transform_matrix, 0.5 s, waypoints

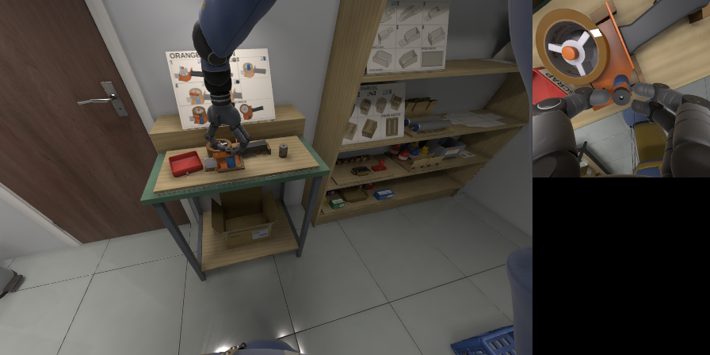R 698 163 89, 0 0 -100, -24 -97 0, 32, tips 0 -28 159, 15 27 161, -15 27 160. Base. Camera 140 2 451, 75 3 -66, 4 -100 0
matrix: 0.970 -0.243 0.000 0.698 -0.243 -0.970 0.002 0.163 -0.001 -0.002 -1.000 0.089; gripper: 0.032; thumb: 0.000 -0.028 0.159; index: 0.015 0.027 0.161; middle: -0.015 0.027 0.160
base: 0.000 0.000 0.000

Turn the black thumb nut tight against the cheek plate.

matrix: 0.666 0.746 -0.005 0.698 0.746 -0.666 0.007 0.164 0.002 -0.008 -1.000 0.090; index: 0.015 0.027 0.160
